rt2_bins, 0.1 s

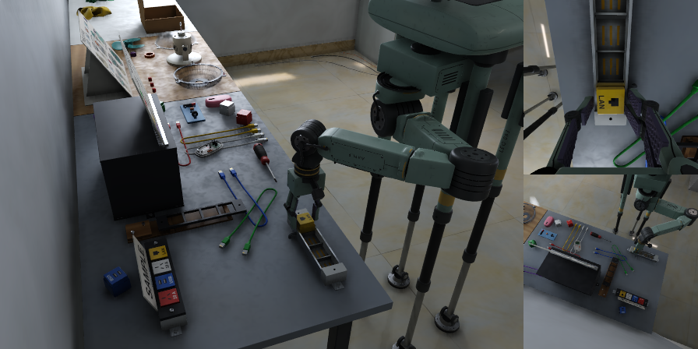R 552 30 809, 1 0 -100, 98 -22 1, 55. Base. Camera 1154 806 1632, -43 -70 -57, -85 52 0

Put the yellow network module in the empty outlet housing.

0 128 128 135 128 128 128 138 128 128 128
